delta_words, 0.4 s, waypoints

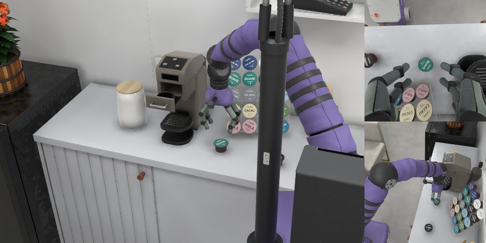R 79 959 1473, 0 100 -1, -93 0 38, 62, tips 18 -39 147, 18 39 146, -18 39 146, -18 -39 146. Camera 1069, -3 54 84, 100 5 0

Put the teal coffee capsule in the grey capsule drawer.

R right 3 down 30 away 11 tipaway 0 open 1t500499500i500500500m500500500r500500500
